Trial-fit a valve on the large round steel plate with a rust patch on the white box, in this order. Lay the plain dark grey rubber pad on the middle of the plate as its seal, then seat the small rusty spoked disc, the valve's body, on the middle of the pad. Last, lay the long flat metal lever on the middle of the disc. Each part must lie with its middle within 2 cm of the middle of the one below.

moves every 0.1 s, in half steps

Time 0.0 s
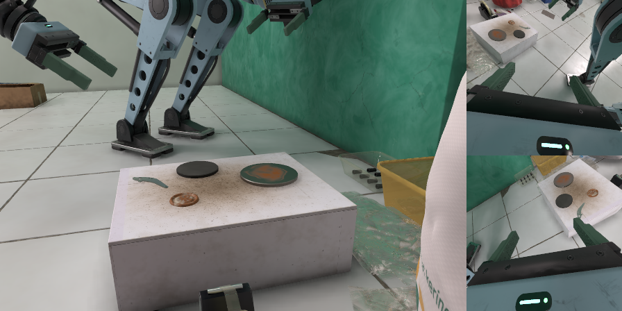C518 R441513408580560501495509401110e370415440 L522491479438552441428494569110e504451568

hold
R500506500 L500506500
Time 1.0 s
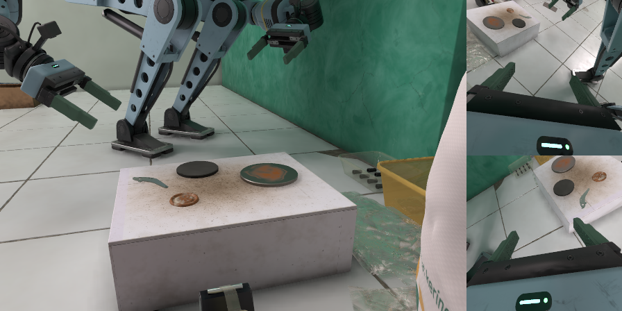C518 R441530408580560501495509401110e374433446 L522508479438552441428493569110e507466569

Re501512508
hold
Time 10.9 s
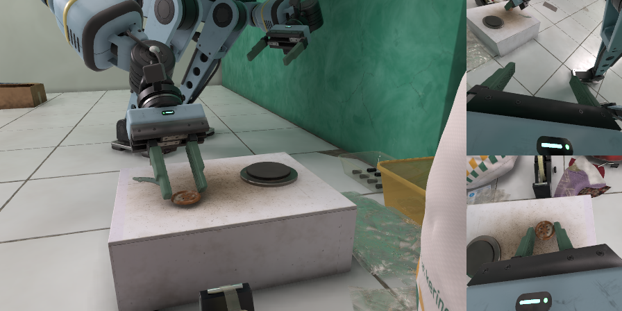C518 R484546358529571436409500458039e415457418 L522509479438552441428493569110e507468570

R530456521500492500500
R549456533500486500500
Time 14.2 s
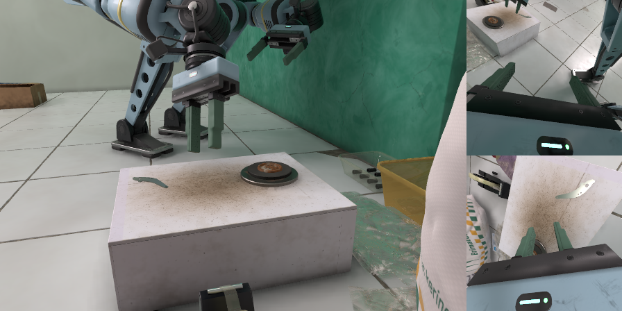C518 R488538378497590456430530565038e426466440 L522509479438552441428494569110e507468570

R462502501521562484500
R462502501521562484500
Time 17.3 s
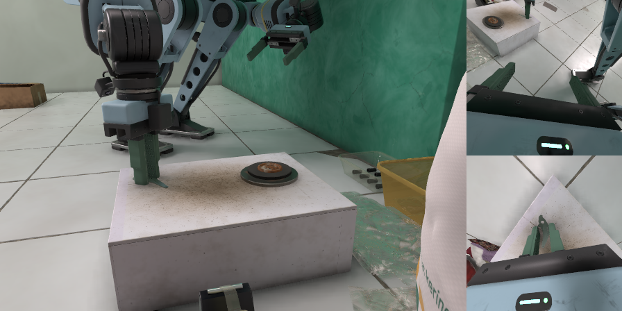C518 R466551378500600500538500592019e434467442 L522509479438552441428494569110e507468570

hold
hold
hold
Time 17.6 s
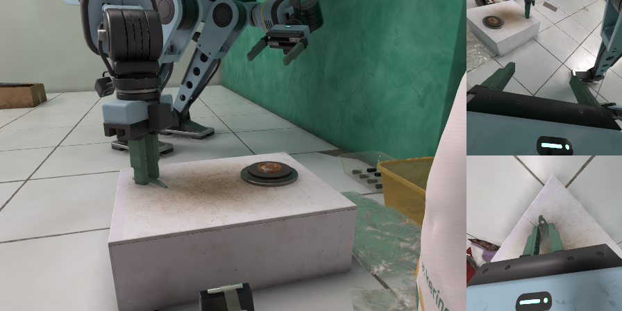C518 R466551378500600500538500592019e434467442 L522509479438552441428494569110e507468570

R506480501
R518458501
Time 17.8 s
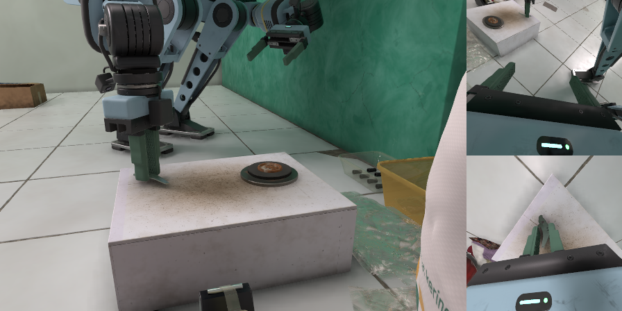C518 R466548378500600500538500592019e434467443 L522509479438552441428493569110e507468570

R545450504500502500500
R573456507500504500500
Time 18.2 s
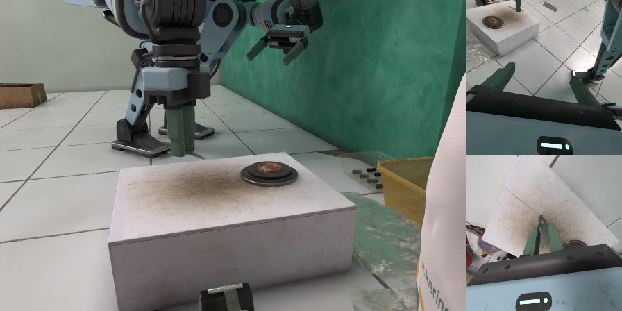C518 R483539379499600500541501591019e441468443 L522509479438552441428494569110e507468570

R607498508502506500500
R607504508
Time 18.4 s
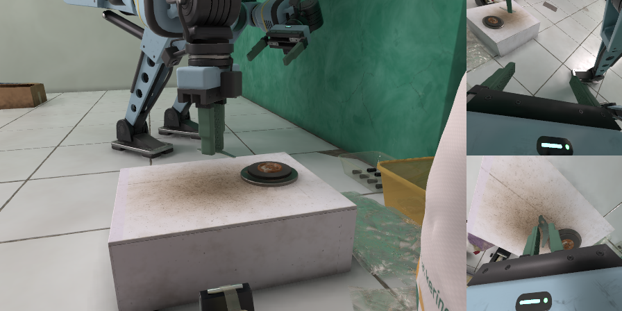C518 R495539380500600500543500590019e449467441 L522509479438552441428494569110e507468570

R601514507498504500500
R587522506498504500500
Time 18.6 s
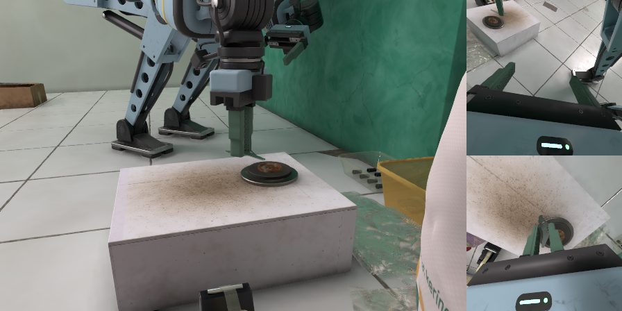C518 R506541381499600500545501590019e457466439 L522509479438552441428494569110e507468570

R558526505500502498500
R531526504
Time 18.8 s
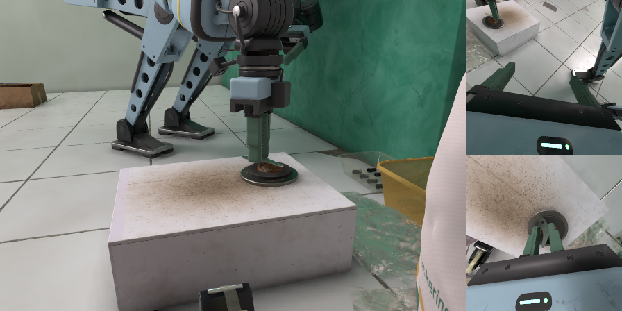C518 R511544382499600500545500589019e463464437 L522509479438552441428494569110e507468570

R513520502
R506512499
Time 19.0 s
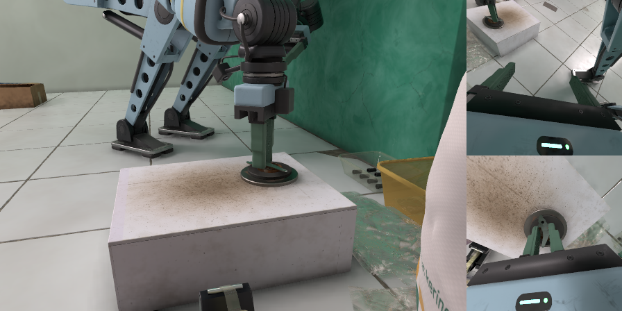C518 R512546382500600500545500589019e464463435 L522509479438552441428494569110e507468570

hold
R500502500
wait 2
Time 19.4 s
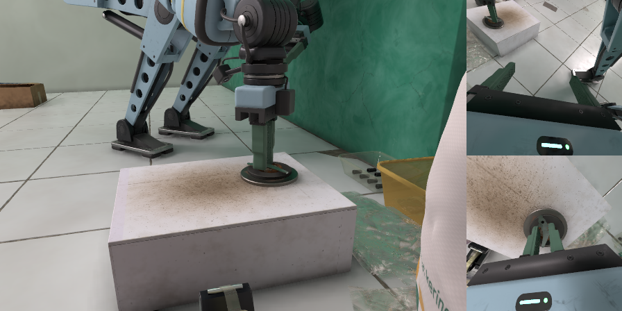C518 R512546382500600500545500589019e464463435 L522509479438552441428494569110e507468570

R498502500500500500515
hold
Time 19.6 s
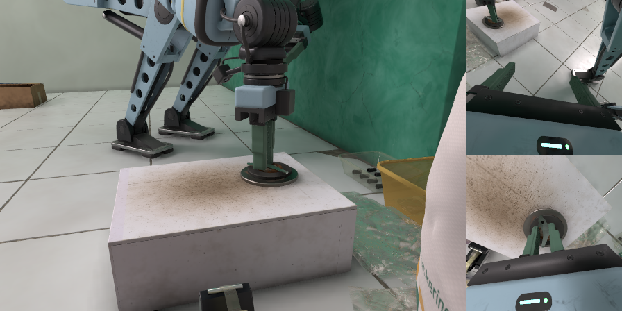C518 R512546382500600500545500589025e464463435 L522509479438552441428494569110e507468570

hold
hold
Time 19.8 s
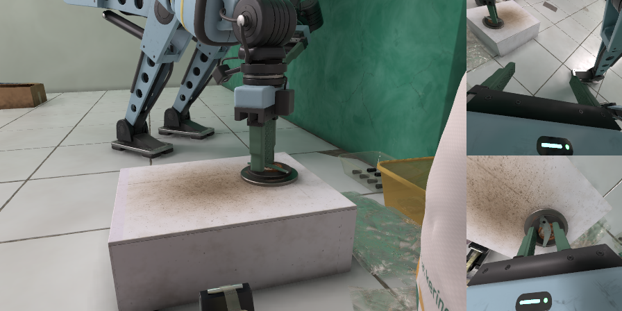C518 R512546382500600500545500589033e464463435 L522509479438552441428494569110e507468570

R500494502
R500478502498500498500
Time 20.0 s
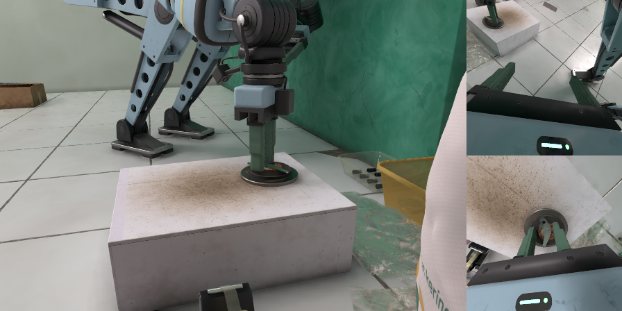C518 R512546382500600500545500589034e464463435 L522509479438552441428493569110e507468570

R500462502490500490536e480514543
R497454505477500478500
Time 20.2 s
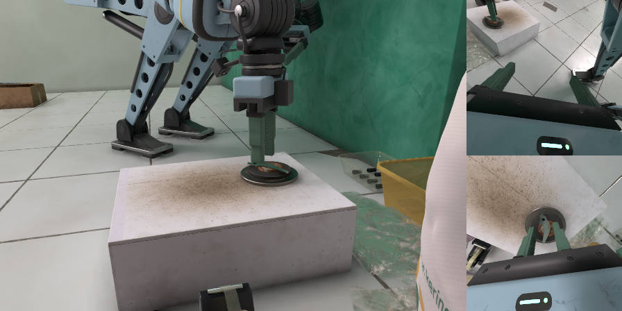C518 R512542382503600497545501589040e462465439 L522509479438552441428493569110e507468570

R493454505470500471500
R491456508468500469500
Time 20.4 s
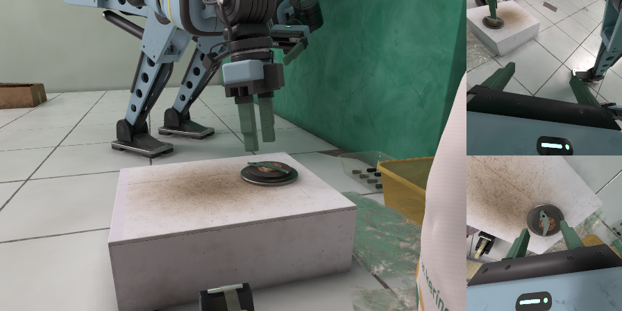C518 R511537383514598486546506589069e455467448 L522509479438552441428494569110e507468570

R490458510465500468500e426508573
R488460512465500468500e412504562
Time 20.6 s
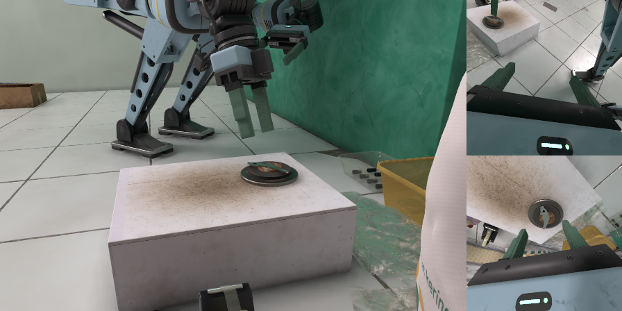C518 R511534383522595477546510588070e448468456 L522509479438552441428493569110e507468570

R488460512470498469500e419498554
R486462513474498472500e432492548
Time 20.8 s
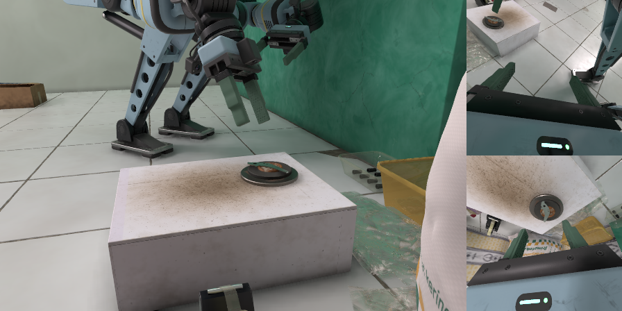C518 R509528385536586464548516586070e439468462 L522509479438552441428494569110e507468570

R490470512480500479500e447492530
Re472496511
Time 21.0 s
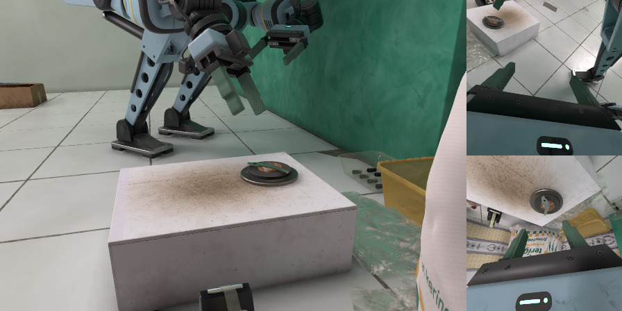C518 R507525387542580458550519585070e433467466 L522509479438552441428494569110e507468570

hold
hold
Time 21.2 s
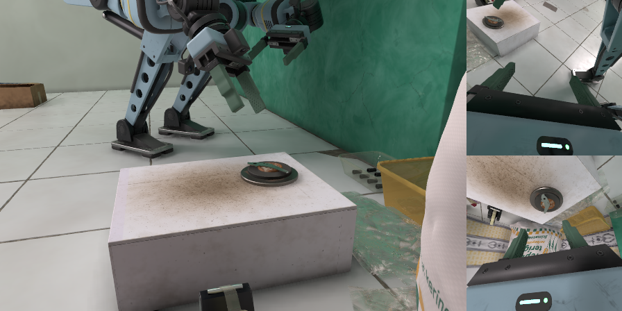C518 R507524387543579457550519585070e432467466 L522509479438552441428493569110e507468570

hold
hold
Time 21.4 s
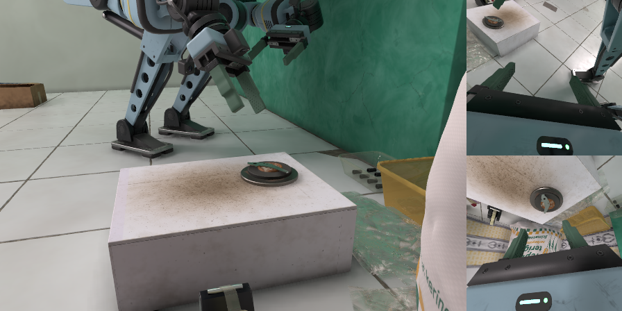C518 R507524387543579457550519585070e432467466 L522509479438552441428494569110e507468570

hold
hold
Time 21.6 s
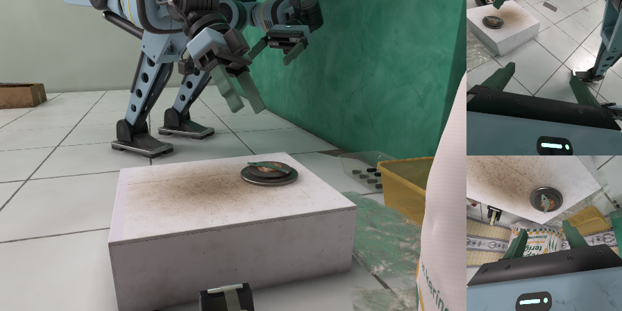C518 R507524387543579457550519585070e432467466 L522509479438552441428494569110e507468570

hold
hold
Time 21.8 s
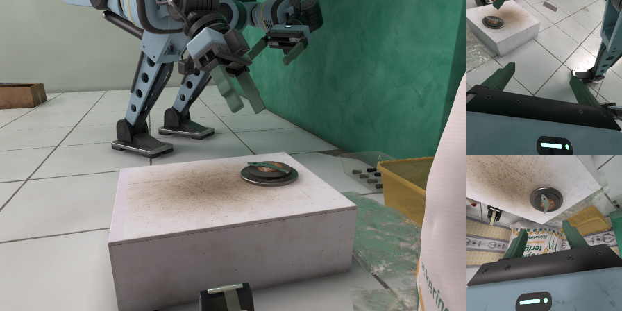C518 R507524387543579457550519585070e432467466 L522509479438552441428494569110e507468570

done
